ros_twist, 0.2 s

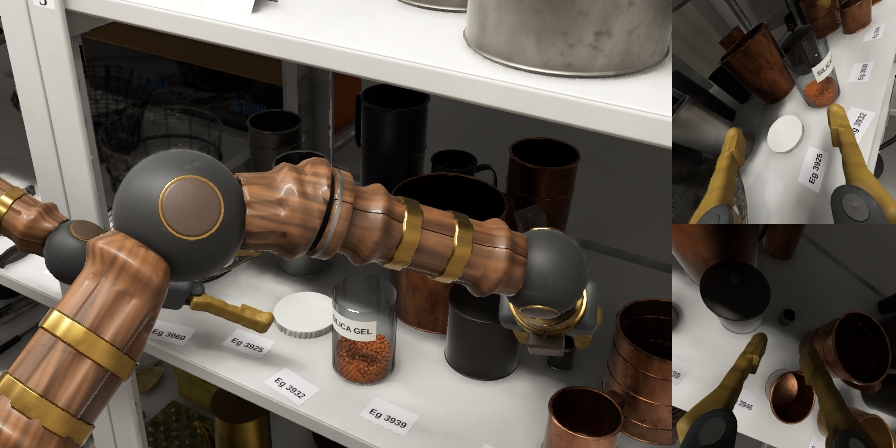R 644 -449 123, 64 7 -76, 26 -96 13, 42. L 576 -111 96, 68 -64 -36, -73 -62 -29, 100. Camera -46 -611 670, 72 45 -53, 53 -85 0

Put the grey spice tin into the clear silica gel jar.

right_twist: {linear: {x: 0.056, y: 0.001, z: -0.020}, angular: {x: 0.22, y: -0.01, z: -0.28}}
right_gripper: {position: 0.042}
left_twist: {linear: {x: 0.076, y: -0.003, z: -0.071}, angular: {x: -0.22, y: 0.58, z: 0.84}}
left_gripper: {position: 0.100}
